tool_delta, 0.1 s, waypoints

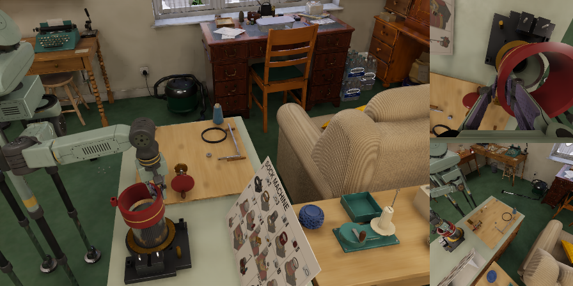R -217 750 760, 3 100 2, -91 4 -40, 16. Base. Camera 942, -3 59 81, 100 5 0

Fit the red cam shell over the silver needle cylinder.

R499500497498500500485 B500500500
